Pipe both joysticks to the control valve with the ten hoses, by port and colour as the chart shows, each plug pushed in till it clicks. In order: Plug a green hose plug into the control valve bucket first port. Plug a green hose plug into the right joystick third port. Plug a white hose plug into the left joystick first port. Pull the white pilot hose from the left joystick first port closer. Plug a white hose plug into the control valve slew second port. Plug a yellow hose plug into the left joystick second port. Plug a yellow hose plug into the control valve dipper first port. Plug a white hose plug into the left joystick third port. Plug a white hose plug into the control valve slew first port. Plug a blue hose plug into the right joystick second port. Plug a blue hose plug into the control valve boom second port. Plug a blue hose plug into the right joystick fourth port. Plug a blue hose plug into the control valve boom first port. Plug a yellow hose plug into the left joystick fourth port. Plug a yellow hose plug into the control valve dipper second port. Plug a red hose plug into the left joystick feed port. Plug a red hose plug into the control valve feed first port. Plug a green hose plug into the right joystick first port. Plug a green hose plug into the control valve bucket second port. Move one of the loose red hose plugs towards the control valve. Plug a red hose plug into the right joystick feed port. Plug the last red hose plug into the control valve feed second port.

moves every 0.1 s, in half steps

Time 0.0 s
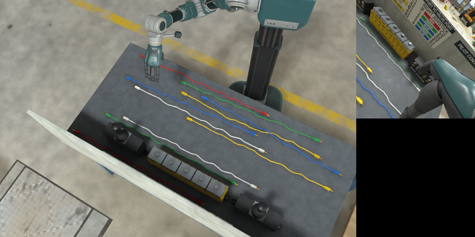C568 R447863459501600500478500402096t515488623i521606624m504606625r487607622l472604602e497853537

R503500499
Rm500498500
Ri498500500m500481499r500489501l500498501
Ri496500500m500456485r500458494l502476507
R502498501i495500500m502445462r502437467l506446496
Rm502459456r503449447l507439468
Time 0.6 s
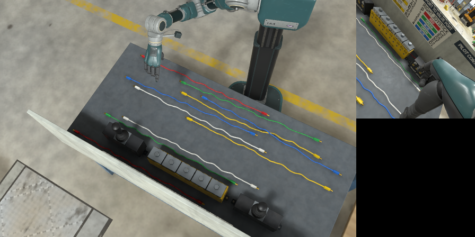C568 R447863459501600500478500402076t515488623i517605624m505553599r488550602l476562606e497853537

Ri498500500m502482469r502477457l505461455
Rl501489465
Rm500499494r500500496l500500486
Rm500500495r500500498l501500497
R503504499r500500498l501500498
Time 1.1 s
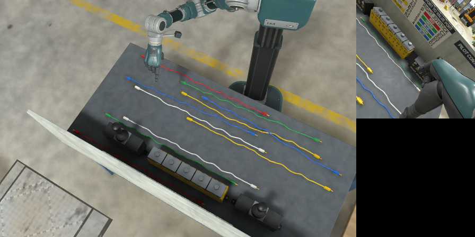C568 R447863459501600500478500402072t515488623i515605624m506543575r490539570l479538563e497853537

R503514499r500500498e498514499
R503528499r500500498e498530499
R503540499r500500498l500500499e498540499
R503548499l500500499e502544501
R502552501e504546500
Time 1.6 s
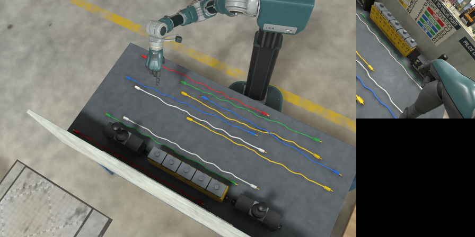C568 R447873459501600500478500402072t515488623i515605624m506543574r490539567l479538561e497860537

R502548501r500501499l500501499e503544499
R503542499e500542500
R503540499e497540501
R503538499e498540499
R503538499e498540499
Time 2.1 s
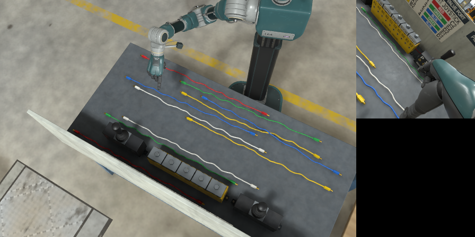C568 R447885459501600500478500402072t515488623i515605624m506543574r490540566l479539560e498872537

R503538499e498540499
R503538499e498540499
R503538499e498540499
R502536501e498540499
R502530501e494538500
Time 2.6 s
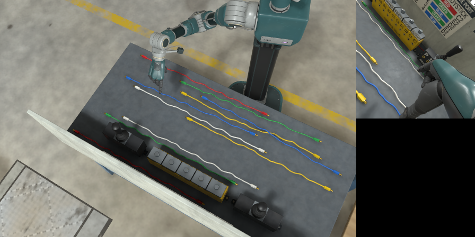C568 R447894459501600500478500402072t515488623i515605624m506543574r490540566l479539560e498882537

R503516499e492526499
hold
hold
hold
hold
hold
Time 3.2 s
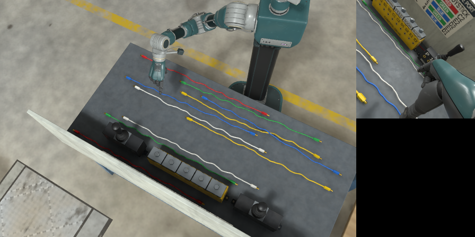C568 R447896459501600500478500402072t515488623i515605624m506543574r490540566l479539560e497886537

B500498504
B500492514
B499483530
B499474545
B499466558
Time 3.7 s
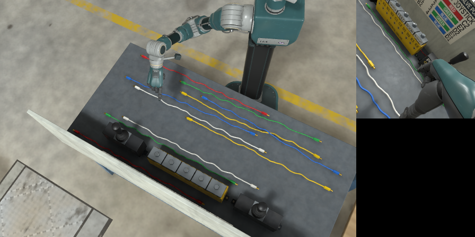C568 R444896448501600500488500401072t515488623i515605624m506543574r490540566l479539560e488886532

B500461566
B500459571
B500459572
B500461570
B500465563
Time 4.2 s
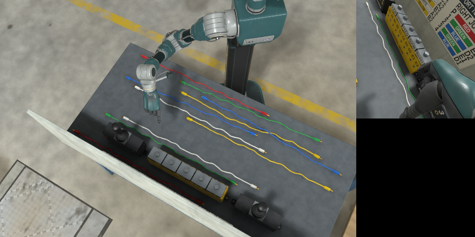C568 R442897418501600500514500401072t515488623i515605624m506543574r490540566l479539560e463886511

B500470553
B499477540
B499486525
hold
hold
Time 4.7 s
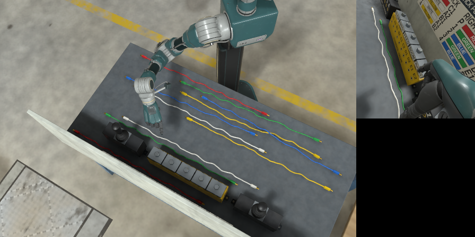C568 R443897406501600500524500403072t515488623i515605624m506543574r490540566l479539560e453886498

hold
hold
hold
hold
hold
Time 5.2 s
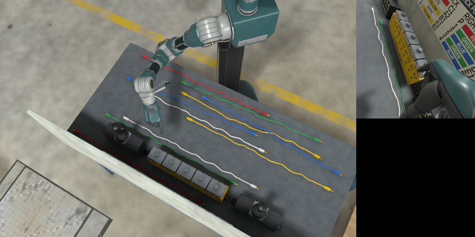C568 R443897406501600500524500403072t515488623i515605624m506543574r490540566l479539560e453886498

hold
R517500496501508498500t500503501i500497501
R534504492500516496500t500509502i500492502
R553508488500522496500t500511501i500489501
R570510484500526494500t500511500i500487499
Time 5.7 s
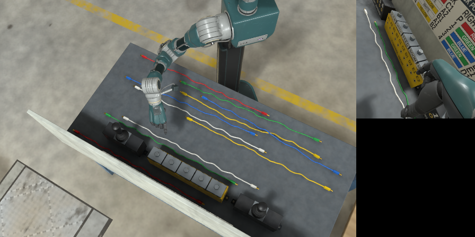C568 R451898405504600500512500401057t515498625i516595626m506543574r490540566l479539560e456888498

R582510480500526494500t500509498i500489494
R589512479500528494500t500509492i500488486
R592512478499528493500t500512485i500489484
R593512476499528493500t501510485i501490489
R594512477499526493500t501510489i501490495e559536468
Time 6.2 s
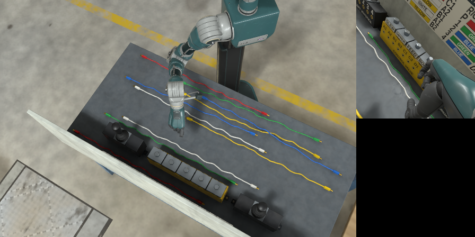C568 R475901399510599499486500401030t516515609i516576608m506543574r490540566l479539560e466896493

R594512477497526492500t501512495i501490499
R594514479497528492500i501495500
R591514480499528493500t500503500i500496500
R592512478499528493500i500498500e552520470
R592512478497528492500t500499500e533512468
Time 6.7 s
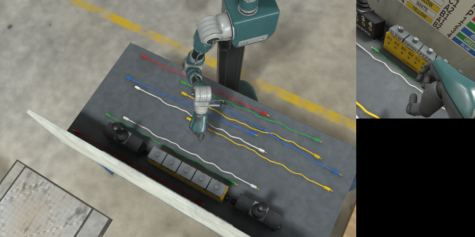C568 R500904392516598493462500408017t517523607i517567608m506543574r490540566l479539560e484904485

R592512478496526494500t500503500e521508465
R592512478496526494500t500502500e522506459
R592512478496528494500t501504498i501495498m500500499r500500499l500500499e528504455
R591512480496528494500t501502500i500499500m500500501l501500500e525502450
R579510483496524494500t501503499i501497499m500501500l500500499e513498449
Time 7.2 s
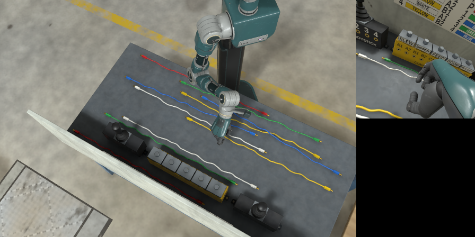C568 R522907387519597487442500419012t517527606i518564607m506543573r490540566l479539559e491905474

R560508486496518494500t500500501i500502501m500500501l500500501e513500460
R533504494497510497500
Rr500500501
hold
Rl501500500
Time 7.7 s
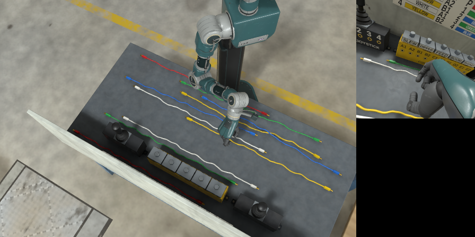C568 R530908385520597483435500424013t517527607i518566608m506543574r490540566l478539560e493905469

hold
hold
R503500503
hold
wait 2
R501502487500510500500t500505500i500495500
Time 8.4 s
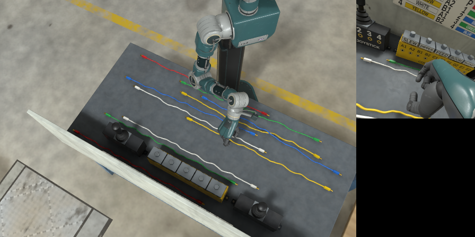C568 R530909385520597483435500424013t517527607i518566608m506543574r490540566l479539560e493905469

R501508472500520500500
R503512456500526500500i500495500
R503516447500532500500t500502500i500495500
R504518443500534500500t500502500i500495500
R509520443499534502500
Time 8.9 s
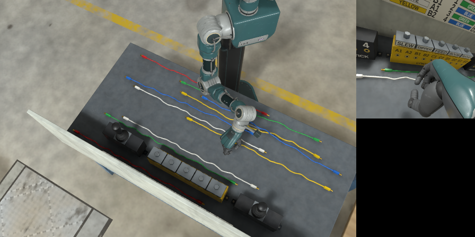C568 R531913371514597479417501444003t517533607i518558608m506543574r490540566l479539560e504905460

R513520445497534501500t500503500i500498500e547484450
R514522445498534499500t500503500e545482450
R508520445498534499500t500500499i500498499l500500499
R501516442500534500500t501504497i501494497m500501498r500500498l500500498
R496512442500534500500t500500499i500499499m500501500r500500499l500500499e531466437
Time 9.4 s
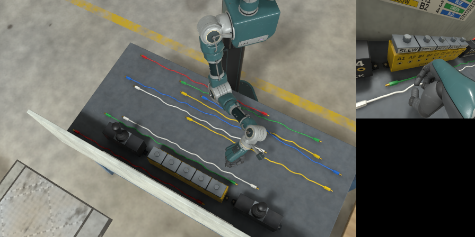C568 R533918355507597476404501473000t518537605i519554607m506543573r490540565l479539559e517899447

R492512442500534500500t501504498i501497498m500500499r500500499l500500499e514462432
R488518445497534501500t500500501i500503501m500500501r500500501l500500501e512460436
R488528451497534501500m500500501e520460443
R494542463498534499500e518460447
R496550474500532500500i499501501e514462452
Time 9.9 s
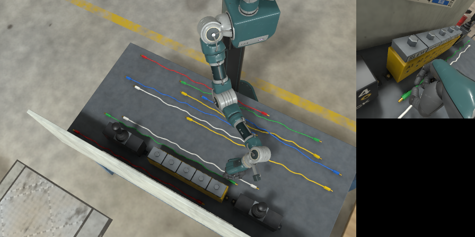C568 R530927342499597474400500505000t518537606i519557608m506544574r490540566l479539560e522889431

R497544488500528500500e510468461
R501530498500522500500e506474470
R501514503498514499500e503484484
hold
hold
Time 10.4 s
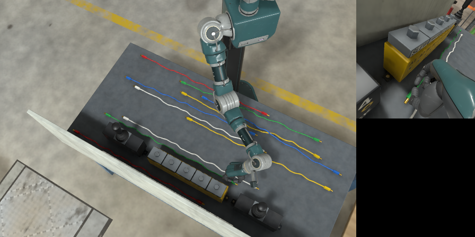C568 R530933341495597474402500519000t518537606i518557608m506544574r490540566l479539560e523884425

hold
R495520491
R491540481500498500500
R494542484
R499532497
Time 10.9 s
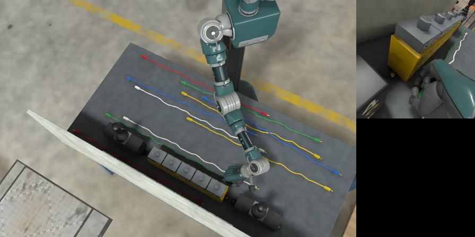C568 R528940337496597475402500518000t518537606i518557608m506544574r490540566l479539560e524881422

R502522505500500500500
R504514510
R509506515
R512502523e493512510
R515498526t499500501e491514511
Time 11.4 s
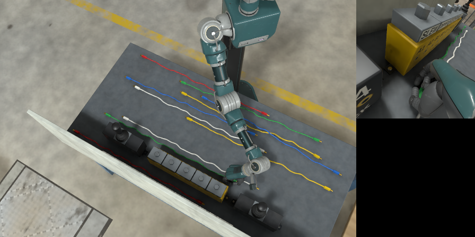C568 R530943341496597475402500518000t518537606i518557608m506544574r490540566l479539560e524883423

R513498525e493512512
R514498523e497510512
R512500523
R508500516
Rt500499500
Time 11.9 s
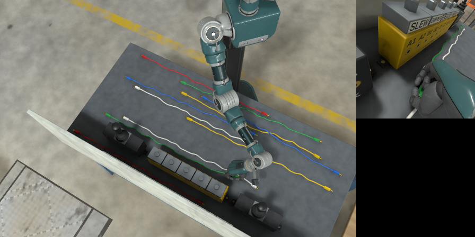C568 R533943346496597475402500518000t517537607i518557608m506544574r490540566l479539560e523886427

R501498503
hold
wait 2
R501492503500490500500t500495500i499506500
R501486503500480500500t500491501i499509500
R498482504500472500500
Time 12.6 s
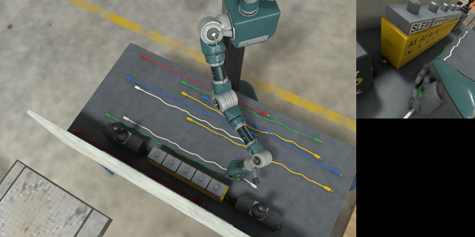C568 R533942345497597475401500513003t517534607i518560608m506544574r490540566l479539560e521888429

R498482504500468500500t500495500
R499482502499466502500t500498499
R499482502499464502500
R498482504500464500500
R498484506500464500500
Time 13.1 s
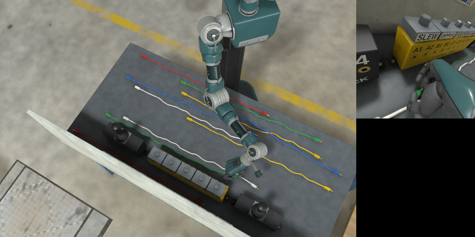C568 R532937346505597475402500480013t517527606i517566608m506544574r490540566l479539560e511894435

R497484507500466500500
R497484507500466500500
R497484507500464500500e448506515
R494486508500464500500e446504514
R493490512500466500500e447502517
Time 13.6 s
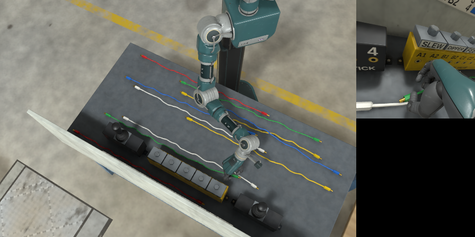C568 R531934347513597478414500449013t517527606i517566608m506544574r490540566l479539560e498896439

R492492514500466500500
R492494514500464500500
R492496514500464500500
R492500514500466500500
R493504512500466500500
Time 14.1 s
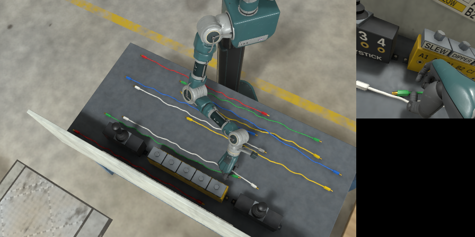C568 R529933350518597483432500427013t517527606i517566608m506544574r490540566l479539560e485896444

R493508510499464497500
R494512508501466498500
R496512505500470500500
R499512502500476500500
R501508503500486500500
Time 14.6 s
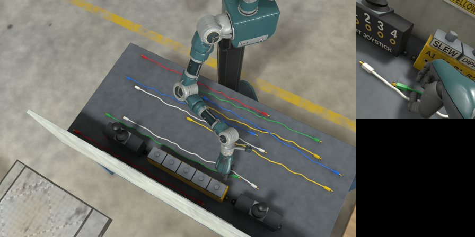C568 R528936352523597489457500410013t517527606i517566608m506544574r490540566l479539560e475893447

R501502503
hold
hold
R512502497500496500500i500499499
R523504492500492500500t500503499i500497498m500500499r500500499l500500499
R525510491500490500500t500502500i500499500m500500501r500501500l501500500
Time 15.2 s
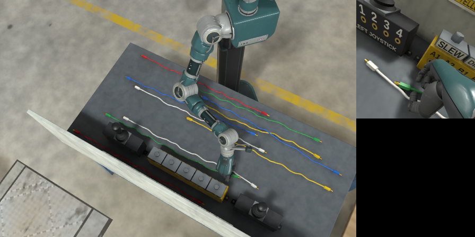C568 R530937351524597491463500407012t517528606i517565607m506544574r490540566l479539560e476893445

R521516491498488499500t500503499i500497499m500500499r500500499
R513520495498488499500t500500501i500501501m500500501r500500501
R507522499500492500500e496496494
R500514494500496500500
R497504486
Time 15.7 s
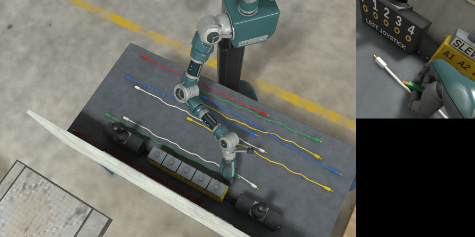C568 R533942349525597492471500404010t517529607i518565608m506543575r490540566l479539560e477893443

R494498482
R495498485
R499502493
R502504501
hold
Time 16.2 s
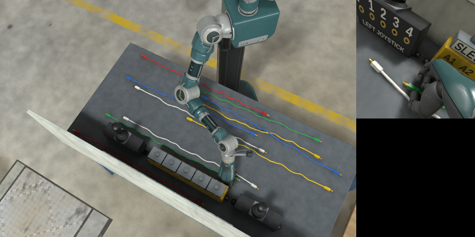C568 R532943346525596492471500404011t517529607i518565608m506543575r490540566l479539560e477892442

R500500504
hold
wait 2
R501502503
R501504503
R501506503
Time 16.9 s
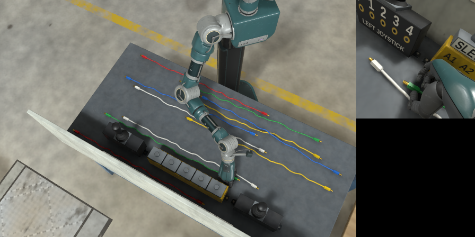C568 R532943346525596492471500404011t517529607i518565608m506543575r490540566l479539560e478892442

R501504503
R501506503
R502498501
Rt500500499
hold
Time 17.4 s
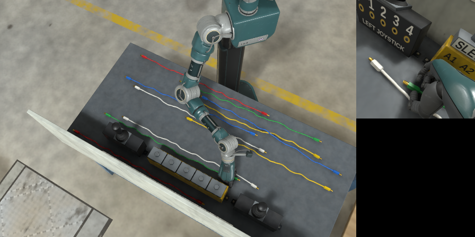C568 R532943346525596492471500404011t517529606i518565608m506543575r490540566l479539560e478892442

R501500503
hold
hold
R501500503499498502500t500503501i500496500
R501500503501498503500t500504501i500495500
R501500503504500502500i501495500
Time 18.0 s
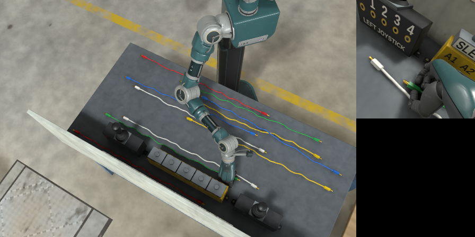C568 R532943346524597493472500404007t518531606i518562608m506543575r490540566l479539560e478892442

R502500501505500498500t500503500i501495500
Rt500503500i501495500
Ri500495500
Rt500503498i500495497m500500499r500500499
Rt500504498m500500498r500500498l500500499
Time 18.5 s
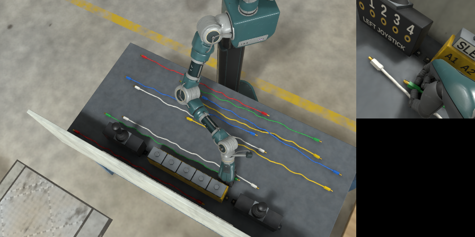C568 R532943346525597495472503404003t518533607i518557608m506543574r490540566l479539560e478892441

Ri501495497l500500498
Rm500500498r500501498
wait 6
Ri500497499
Rt500501499i500501500m500500501r500500501
Rt500498499i499505500m500500502r500500502l500500501
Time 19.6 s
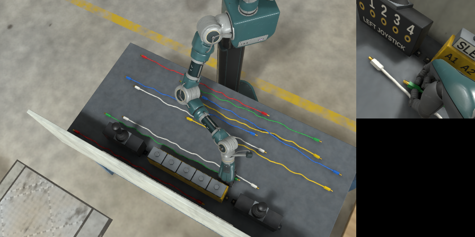C568 R532943346525597495472503404003t517533606i518558608m506543572r490541564l479539558e478892441

Rt500497500i499506500l500500502
Ri499506500m500500502r500499501
Rt500497501i500503500
R501498503
hold
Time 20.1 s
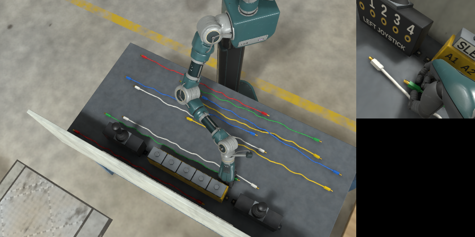C568 R532943346525597495472503404009t518530606i518564608m506543575r490540566l479539560e478892441

Ri500499500
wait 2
Rt500505500i500495500
hold
Ri501495500
Rt500503500i501495500
Rt500502498i501496498m500500499
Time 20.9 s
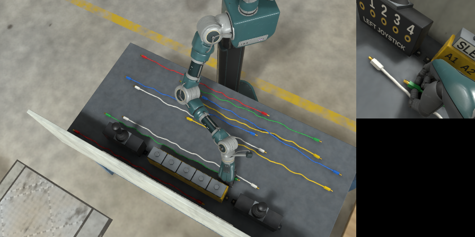C568 R532943346525597495472503404003t518533607i518559608m506543575r490540566l479539560e478892441

Rt500503498i500496498m500500498r500501499l500500499
Ri500495498r500501498l500500498
Rm500500498
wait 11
Rt500502499i500498499
Rt500499500i500499500
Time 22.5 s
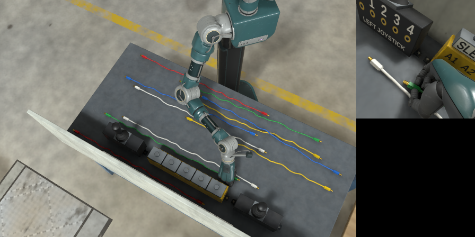C568 R532943346525597495472503404002t518533606i518557608m507544572r490541564l479539558e478892441

Ri500501500
Rt500498500i500502500
Rt500497500i500503500
Rt500496501i499503500
Rt500496500i499503500
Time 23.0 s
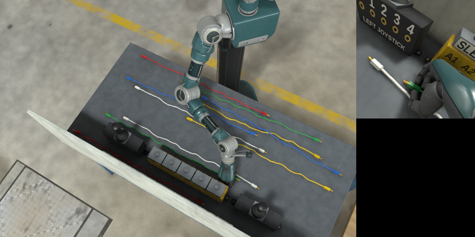C568 R532944346525597495472503404007t518530606i518561608m507543572r490541564l479539558e478892441

Rt500499500i500503500m500500501r500500501l500500501
Ri500502500m500500502r500500502
hold
Rl500500501
Rt500501501m500500501
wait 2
Rt500505500i501495500
Rt500505499i500495500
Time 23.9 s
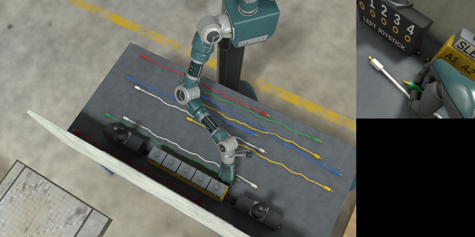C568 R532943346525597495472503404006t518531607i518561608m507543574r490541566l478539559e478892441

Rt500505499i500495500
Ri500495500
Rt500502498i501496498
Rt500503498i501495498m500500498r500500499l501500499
Rt500504498i501495497r500500498l501500498
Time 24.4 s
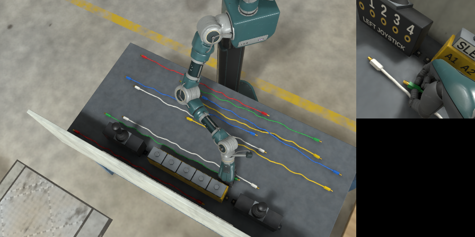C568 R532943346525597495472503404002t518533606i519558608m507543573r490541565l479539559e478892441

Rm500500498
hold
hold
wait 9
R501494503
R501484503500502500500
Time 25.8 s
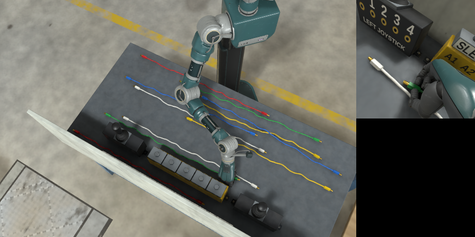C568 R532943346525597495472503404002t518533606i519557608m507543572r490541564l479539558e478892441

R500468506500510500500
R499454513500520500500
R500440526502528501500t501506497i501494497m500500498r500500499l500500499
R501432539503534499500
R497428559503538499500
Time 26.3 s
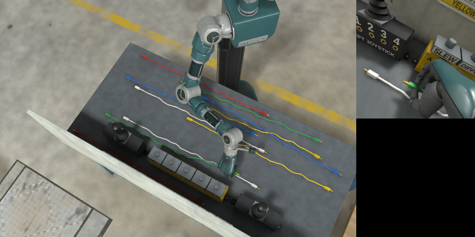C568 R531929352524597491451504413002t518534606i518557608m507543570r491541563l479539557e479893443

R493430578503538499500t500507496i501492496r499500499l500500499e501512524
R492436590503536499500e498514530
R490444596503536499500t501509496i502491496m500500499r500501498e504516532
R487452599503538499500e507518535
R481456596503536499500t501510495i502490494l500501499
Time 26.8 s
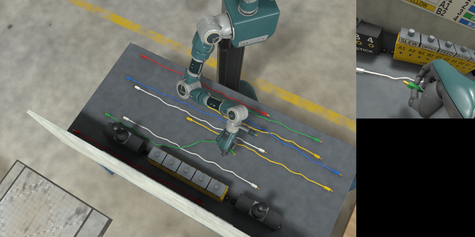C568 R527913376522596484424506435001t518534606i519557608m507543569r490541561l479539556e479897451

R474464587503532499500t501511494i502489493m500500499
R472472577501530498500e532526559
R464478574501530498500t501512494i501488493e587546597
R449484579503532499500t501513493i498487492m500500499r500500499e609544618
R430492579504536500500e582524609
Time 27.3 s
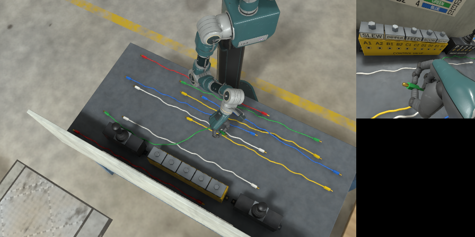C568 R516907396519596480409509459001t517534607i524556608m507543568r490541560l478540555e493906472

R415500568502538501500t503515492i497487492l501500499e536508585
R406508554500538500500e505500565
R400514536501536498500i500485490m500501499r499500499e491498546
R401520519501536498500t503516491l500500499e488496528
R402526502500538500500e488498508
